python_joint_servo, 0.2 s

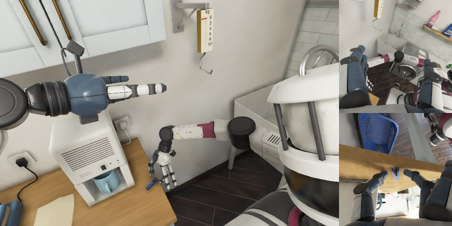R joints 90 -3 77 45 127 65 14, 592 137 19, -21 50 -84, -92 -39 0, 36, tips 0 -27 145, 23 103 129, 0 26 146, -23 100 132. L joints 150 65 80 104 -21 -55 76, 437 151 580, 24 -93 -28, -91 -31 27, 126, tips 0 76 145, 23 -74 147, 0 -74 147, -23 -74 147. Torso joints 200. Camera 81 222 754, 76 -30 -58, -43 -89 -11
right.servo_j([1.568, -0.058, 1.340, 0.789, 2.225, 1.132, 0.252])
right.gripper.move(0.036)
right.move_thumb(0.000, -0.027, 0.145)
right.move_index(0.023, 0.103, 0.129)
right.move_middle(0.000, 0.026, 0.146)
right.move_ring(-0.023, 0.100, 0.132)
left.servo_j([2.616, 1.138, 1.399, 1.815, -0.369, -0.963, 1.324])
left.gripper.move(0.126)
left.move_thumb(0.000, 0.076, 0.145)
left.move_index(0.023, -0.074, 0.147)
left.move_middle(0.000, -0.074, 0.147)
left.move_ring(-0.023, -0.074, 0.147)
torso.move(0.200)

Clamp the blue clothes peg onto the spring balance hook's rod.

right.servo_j([1.558, -0.064, 1.339, 0.775, 2.223, 1.131, 0.242])
right.move_index(0.023, 0.102, 0.129)
right.move_middle(0.000, 0.027, 0.147)
right.move_ring(-0.023, 0.104, 0.127)
left.servo_j([2.615, 1.138, 1.399, 1.813, -0.369, -0.963, 1.323])
